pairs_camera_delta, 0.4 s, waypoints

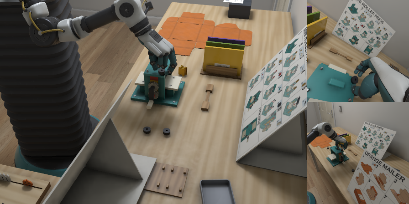R 28 -112 1096, 1 78 62, 89 27 -36, 30, tips 15 24 124, 24 70 125, 6 69 125, -10 40 64, -21 39 59. Base. Camera 720, -1 -79 -61

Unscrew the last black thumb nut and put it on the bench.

position x=+1 y=+0 z=+1 rotation rx=+0.1 ry=+40.6 rz=+32.1 grip=-6 thumb thumb_x=+0 thumb_y=+4 thumb_z=+0 index index_x=+0 index_y=-6 index_z=+0 middle middle_x=+0 middle_y=-5 middle_z=+0 ring ring_x=+0 ring_y=+0 ring_z=+1 little little_x=+0 little_y=+0 little_z=+1 | base forward=+0 left=+0 turn_left=+0.0
